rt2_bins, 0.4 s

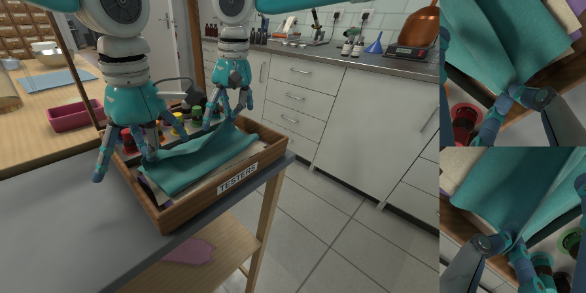R 506 -261 927, 0 2 -100, 96 28 0, 0, tips 0 -5 125, 75 0 122, 0 3 126, -76 0 122. L 449 -63 926, 0 0 -100, -96 -28 0, 0, tips 0 4 124, 76 0 122, 0 -8 123, -83 0 119. Base. Head -29 35. Camera 154 -42 1134, 72 -39 -58, -48 -88 0

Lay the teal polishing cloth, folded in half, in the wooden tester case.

0 134 130 123 128 128 128 255 128 128 128 128 128 128 128 128 128 128 128 128 133 130 124 128 128 128 255 128 128 128 128 128 128 128 128 128 128 128 128 128 128 128 128 128
